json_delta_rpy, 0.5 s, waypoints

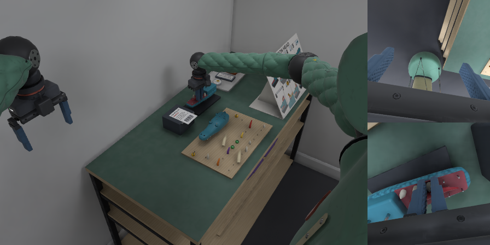R 868 -700 78, 0 0 -100, 24 97 0, 9. L 783 115 498, 0 0 -100, 0 -100 0, 110. Base. Camera 153 374 1007, 46 -60 -65, -81 -58 -4

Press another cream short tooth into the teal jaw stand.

{"right": {"position": {"x": -0.2, "y": 0.3, "z": -11.1}, "rotation": {"roll": -0.2, "pitch": -0.3, "yaw": 0.0}, "grip": 0.00}, "left": {"position": {"x": -0.9, "y": 0.4, "z": 0.6}, "rotation": {"roll": -0.1, "pitch": -0.1, "yaw": 0.0}}}
